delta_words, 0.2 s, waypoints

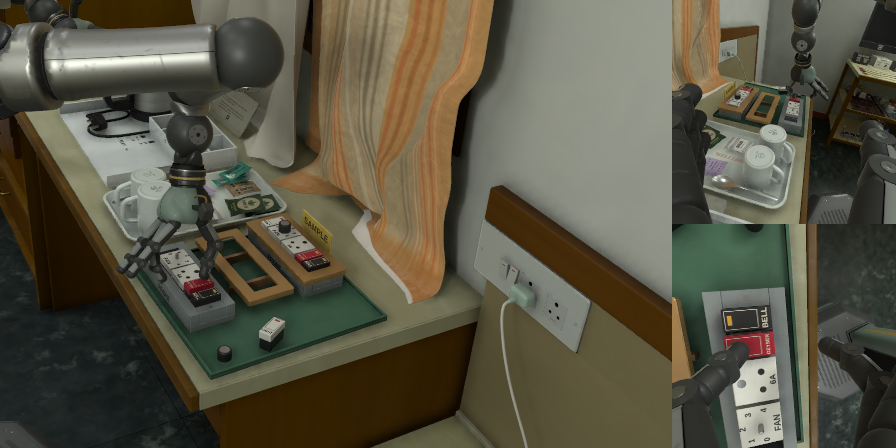R -190 837 1198, 0 93 -38, -83 -21 -52, 59, tips 0 -39 145, 23 102 130, 0 37 146, -23 99 133. L -425 643 1644, 64 7 -76, -75 -10 -65, 126, tips 0 76 145, 23 -74 147, 0 -74 147, -23 -74 147. Camera 927, 4 52 86, 100 -8 0

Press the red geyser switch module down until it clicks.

R left 3 down 5 near 2 tipnear 1 tipleft 1 close 1t500501500i500501499m500500500r500504497 L right 0
